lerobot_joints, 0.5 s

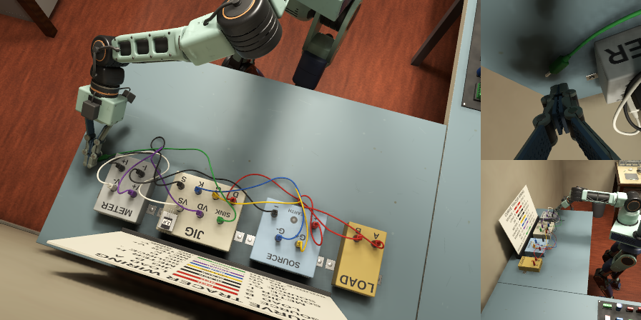R joints -21 83 -61 95 -38 -65 -109, 717 -141 842, 76 13 -64, -18 98 0, 0. Torso joints 391. Base. Camera 729 342 1772, -23 -18 -95, -58 81 -1
{"j1.pos": -20.9, "j2.pos": 83.1, "j3.pos": -60.8, "j4.pos": 95.5, "j5.pos": -38.3, "j6.pos": -65.4, "j7.pos": -109.2, "grip.pos": 0, "t1.pos": 390.7, "forward.pos": 0.0, "left.pos": 0.0, "turn_left.pos": 0.0}

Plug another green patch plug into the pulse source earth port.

{"j1.pos": -21.3, "j2.pos": 81.7, "j3.pos": -61.6, "j4.pos": 96.3, "j5.pos": -39.9, "j6.pos": -65.6, "j7.pos": -108.5, "grip.pos": 23, "t1.pos": 390.7, "forward.pos": 0.1, "left.pos": 0.0, "turn_left.pos": 0.0}
